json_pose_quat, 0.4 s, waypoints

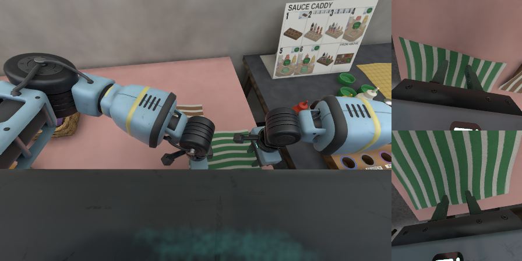R 341 -202 833, 0 1 -100, 99 14 0, 40. L 317 -2 832, 0 1 -100, 99 14 0, 41. Base. Head 0 60. Camera 152 0 1352, 50 0 -87, 0 -100 0
{"right": {"position": [0.341, -0.202, 0.833], "rotation": [0.003, -0.655, -0.755, -0.004], "gripper": 0.040}, "left": {"position": [0.317, -0.002, 0.832], "rotation": [0.003, -0.655, -0.756, -0.003], "gripper": 0.041}, "base": [0.000, 0.000, 0.000], "head": [0.002, 1.048]}

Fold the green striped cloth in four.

{"right": {"position": [0.343, -0.201, 0.814]}, "left": {"position": [0.317, -0.002, 0.814]}}
